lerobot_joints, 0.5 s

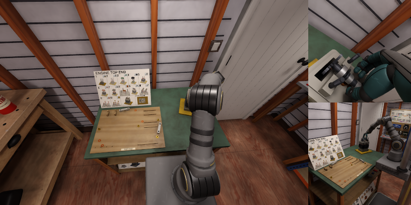R joints -3 35 -38 90 52 34 -43, 567 -206 203, 1 4 -100, 96 -30 0, 30, tips 13 18 104, 20 60 105, 5 60 105. Torso joints 577. Base. Camera 17 153 746, 65 -4 -76, -6 -100 0
{"j1.pos": -2.8, "j2.pos": 34.5, "j3.pos": -38.3, "j4.pos": 89.6, "j5.pos": 52.0, "j6.pos": 33.7, "j7.pos": -42.9, "grip.pos": 37, "thumb_x.pos": 12.7, "thumb_y.pos": 18.0, "thumb_z.pos": 104.3, "index_x.pos": 19.8, "index_y.pos": 60.4, "index_z.pos": 105.4, "middle_x.pos": 5.0, "middle_y.pos": 60.0, "middle_z.pos": 105.4, "t1.pos": 577.0, "forward.pos": 0.0, "left.pos": 0.0, "turn_left.pos": 0.0}

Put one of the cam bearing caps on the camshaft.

{"j1.pos": -5.2, "j2.pos": 31.7, "j3.pos": -42.4, "j4.pos": 85.7, "j5.pos": 46.1, "j6.pos": 39.8, "j7.pos": -36.5, "grip.pos": 36, "thumb_x.pos": 12.7, "thumb_y.pos": 17.8, "thumb_z.pos": 104.6, "index_x.pos": 19.7, "index_y.pos": 60.3, "index_z.pos": 105.4, "middle_x.pos": 5.0, "middle_y.pos": 60.1, "middle_z.pos": 105.4, "t1.pos": 577.0, "forward.pos": -0.1, "left.pos": 0.2, "turn_left.pos": 0.0}
